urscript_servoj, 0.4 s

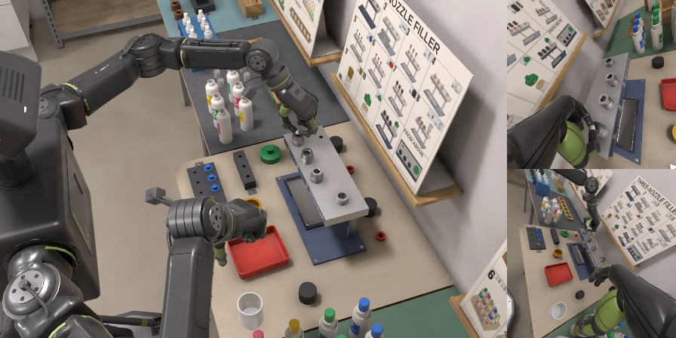R joints 102 63 -73 131 -86 75 -149, 372 -159 316, -1 -1 -100, 76 65 -1, 72, tips 15 3 125, 24 90 126, 6 90 126, -10 40 66, -22 39 59. L joints 85 41 -79 74 92 -61 -14, 616 191 198, 0 1 -100, -71 70 1, 1, tips 18 -34 107, 19 -56 108, 7 -44 67, -10 -42 61, -21 -41 55. Torso joints 385. Base. Camera 287 -735 1151, 15 66 -74, 96 -27 -5
servoj([1.7718, 1.1070, -1.2694, 2.2807, -1.5011, 1.3164, -2.6059]) # right
rq_move(63) # right
set_thumb([0.015, 0.003, 0.125]) # right
set_index([0.024, 0.090, 0.126]) # right
set_middle([0.006, 0.090, 0.126]) # right
set_ring([-0.010, 0.040, 0.066]) # right
set_little([-0.022, 0.039, 0.059]) # right
servoj([1.4834, 0.7130, -1.3766, 1.2873, 1.6100, -1.0559, -0.2510]) # left
rq_move(253) # left
set_thumb([0.018, -0.034, 0.107]) # left
set_index([0.019, -0.056, 0.108]) # left
set_middle([0.007, -0.044, 0.067]) # left
set_ring([-0.010, -0.042, 0.061]) # left
set_little([-0.021, -0.041, 0.055]) # left
set_torso([0.385])
set_base([0.000, 0.000, 0.0000])

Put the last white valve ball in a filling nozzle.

rq_move(62) # right
set_middle([0.006, 0.091, 0.126]) # right
set_little([-0.021, 0.039, 0.059]) # right
rq_move(248) # left
set_thumb([0.018, -0.032, 0.107]) # left
set_index([0.019, -0.058, 0.108]) # left
